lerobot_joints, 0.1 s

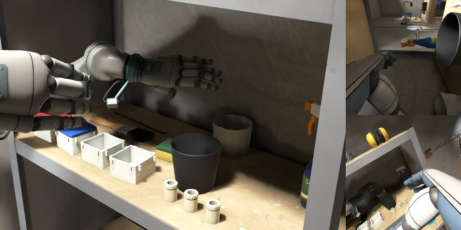R joints 151 66 82 122 -38 -55 100, 365 -10 365, -11 89 -44, 99 11 -1, 93, tips 15 -10 122, 21 103 119, 4 105 123, -13 105 119, -28 101 98. L joints 141 109 66 113 67 46 124, 543 493 179, 73 42 -54, -66 63 -40, 93, tips 15 33 107, 21 -127 103, 4 -128 107, -13 -129 103, -31 -121 80. Torso joints 831. Camera 552 -486 532, -6 92 -38, 100 7 1
{"right_j1.pos": 151.0, "right_j2.pos": 66.5, "right_j3.pos": 81.8, "right_j4.pos": 122.4, "right_j5.pos": -37.9, "right_j6.pos": -54.8, "right_j7.pos": 99.6, "right_grip.pos": 100, "right_thumb_x.pos": 14.8, "right_thumb_y.pos": -9.7, "right_thumb_z.pos": 122.0, "right_index_x.pos": 21.3, "right_index_y.pos": 103.4, "right_index_z.pos": 119.1, "right_middle_x.pos": 3.9, "right_middle_y.pos": 105.1, "right_middle_z.pos": 122.9, "right_ring_x.pos": -12.6, "right_ring_y.pos": 105.4, "right_ring_z.pos": 119.5, "right_little_x.pos": -28.4, "right_little_y.pos": 101.5, "right_little_z.pos": 98.4, "left_j1.pos": 141.0, "left_j2.pos": 109.0, "left_j3.pos": 65.8, "left_j4.pos": 112.9, "left_j5.pos": 67.4, "left_j6.pos": 45.7, "left_j7.pos": 124.5, "left_grip.pos": 100, "left_thumb_x.pos": 14.6, "left_thumb_y.pos": 33.4, "left_thumb_z.pos": 107.4, "left_index_x.pos": 21.3, "left_index_y.pos": -126.9, "left_index_z.pos": 102.7, "left_middle_x.pos": 3.8, "left_middle_y.pos": -128.4, "left_middle_z.pos": 106.6, "left_ring_x.pos": -12.6, "left_ring_y.pos": -128.5, "left_ring_z.pos": 102.7, "left_little_x.pos": -31.0, "left_little_y.pos": -121.5, "left_little_z.pos": 80.2, "t1.pos": 830.6}

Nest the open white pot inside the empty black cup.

{"right_j1.pos": 150.9, "right_j2.pos": 66.6, "right_j3.pos": 81.8, "right_j4.pos": 122.4, "right_j5.pos": -37.8, "right_j6.pos": -54.9, "right_j7.pos": 99.5, "right_grip.pos": 100, "right_thumb_x.pos": 14.8, "right_thumb_y.pos": -9.7, "right_thumb_z.pos": 122.0, "right_index_x.pos": 21.3, "right_index_y.pos": 103.4, "right_index_z.pos": 119.1, "right_middle_x.pos": 3.9, "right_middle_y.pos": 105.1, "right_middle_z.pos": 122.9, "right_ring_x.pos": -12.6, "right_ring_y.pos": 105.3, "right_ring_z.pos": 119.5, "right_little_x.pos": -28.4, "right_little_y.pos": 101.5, "right_little_z.pos": 98.4, "left_j1.pos": 138.6, "left_j2.pos": 98.0, "left_j3.pos": 62.7, "left_j4.pos": 101.0, "left_j5.pos": 70.7, "left_j6.pos": 50.1, "left_j7.pos": 116.2, "left_grip.pos": 100, "left_thumb_x.pos": 14.9, "left_thumb_y.pos": 33.9, "left_thumb_z.pos": 106.7, "left_index_x.pos": 21.3, "left_index_y.pos": -127.3, "left_index_z.pos": 102.6, "left_middle_x.pos": 3.8, "left_middle_y.pos": -128.5, "left_middle_z.pos": 106.6, "left_ring_x.pos": -12.7, "left_ring_y.pos": -128.9, "left_ring_z.pos": 103.4, "left_little_x.pos": -31.1, "left_little_y.pos": -121.9, "left_little_z.pos": 80.6, "t1.pos": 830.6}
